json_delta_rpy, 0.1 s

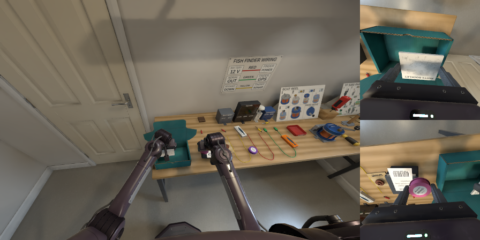R 514 -205 146, 37 0 -93, 0 100 0, 56. L 552 29 124, 28 1 -96, -1 100 1, 99. Base. Camera 137 -10 784, 71 -8 -70, -12 -99 0

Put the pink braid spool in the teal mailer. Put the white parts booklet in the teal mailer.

{"right": {"position": {"x": 0.0, "y": -0.3, "z": -0.1}, "grip": 0.44}, "left": {"position": {"x": 2.1, "y": -2.0, "z": -17.3}, "grip": 0.83}}
